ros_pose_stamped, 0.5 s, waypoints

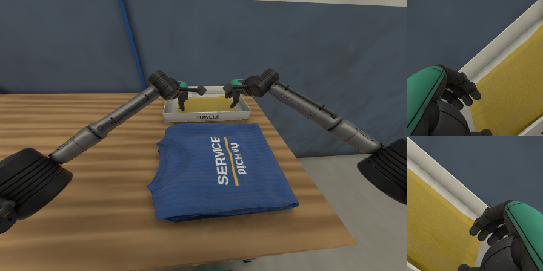R 745 -192 70, 34 5 -94, 93 13 35, 42, tips 15 18 124, 21 76 125, 4 76 125, -13 76 121, -28 78 109. L 742 14 66, 34 -6 -94, -92 17 -34, 43, tips 15 -18 124, 21 -76 125, 4 -75 125, -12 -76 122, -28 -78 109. Base. Head -6 28. Camera 210 -10 375, 72 -9 -69, -10 -99 3
right_pose: {position: {x: 0.7447, y: -0.1920, z: 0.0700}, orientation: {x: 0.645, y: 0.744, z: 0.133, w: 0.116}}
right_gripper: {position: 0.0424}
right_thumb: {thumb_x: 0.0152, thumb_y: 0.0182, thumb_z: 0.1243}
right_index: {index_x: 0.0210, index_y: 0.0756, index_z: 0.1251}
right_middle: {middle_x: 0.0043, middle_y: 0.0756, middle_z: 0.1252}
right_ring: {ring_x: -0.0126, ring_y: 0.0759, ring_z: 0.1213}
right_little: {little_x: -0.0279, little_y: 0.0779, little_z: 0.1089}
left_pose: {position: {x: 0.7424, y: 0.0145, z: 0.0655}, orientation: {x: -0.631, y: 0.756, z: -0.131, w: 0.113}}
left_gripper: {position: 0.0426}
left_thumb: {thumb_x: 0.0148, thumb_y: -0.0178, thumb_z: 0.1244}
left_index: {index_x: 0.0212, index_y: -0.0756, index_z: 0.1254}
left_middle: {middle_x: 0.0042, middle_y: -0.0753, middle_z: 0.1252}
left_ring: {ring_x: -0.0124, ring_y: -0.0759, ring_z: 0.1219}
left_little: {little_x: -0.0276, little_y: -0.0776, little_z: 0.1094}
base: {forward: 0.0000, left: 0.0000, turn_left: 0.000}
head: {pan: -0.104, tilt: 0.488}

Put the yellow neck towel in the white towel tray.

right_pose: {position: {x: 0.7400, y: -0.1937, z: 0.1247}, orientation: {x: 0.645, y: 0.743, z: 0.134, w: 0.116}}
right_gripper: {position: 0.0422}
right_thumb: {thumb_x: 0.0151, thumb_y: 0.0168, thumb_z: 0.1243}
right_index: {index_x: 0.0210, index_y: 0.0770, index_z: 0.1251}
right_middle: {middle_x: 0.0043, middle_y: 0.0771, middle_z: 0.1253}
right_ring: {ring_x: -0.0126, ring_y: 0.0776, ring_z: 0.1213}
right_little: {little_x: -0.0279, little_y: 0.0794, little_z: 0.1089}
left_pose: {position: {x: 0.7387, y: 0.0175, z: 0.1208}, orientation: {x: -0.631, y: 0.756, z: -0.133, w: 0.114}}
left_gripper: {position: 0.0427}
left_thumb: {thumb_x: 0.0148, thumb_y: -0.0165, thumb_z: 0.1243}
left_index: {index_x: 0.0212, index_y: -0.0771, index_z: 0.1254}
left_middle: {middle_x: 0.0042, middle_y: -0.0767, middle_z: 0.1252}
left_ring: {ring_x: -0.0124, ring_y: -0.0775, ring_z: 0.1219}
left_little: {little_x: -0.0276, little_y: -0.0793, little_z: 0.1094}
base: {forward: 0.0001, left: 0.0000, turn_left: 0.000}
head: {pan: -0.102, tilt: 0.490}
